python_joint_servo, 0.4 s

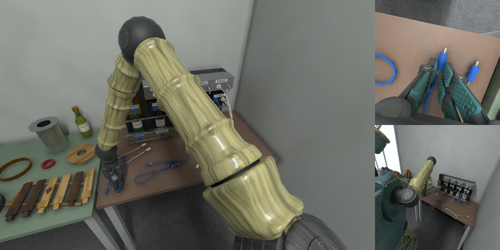R joints 120 8 17 102 -39 -27 -110, 710 -137 19, -5 3 -100, 53 85 0, 14. Torso joints 639. Base. Head -42 37. Camera 115 -59 762, 59 -54 -60, -67 -74 0
arm.servo_j([2.086, 0.148, 0.289, 1.786, -0.687, -0.469, -1.923])
arm.gripper.move(0.014)
torso.move(0.639)
base.move(0.000, 0.000, 0.000)
head.move(-0.734, 0.646)

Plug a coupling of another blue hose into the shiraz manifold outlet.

arm.servo_j([2.126, 0.158, 0.295, 1.809, -0.678, -0.489, -1.919])
arm.gripper.move(0.000)
head.move(-0.732, 0.646)
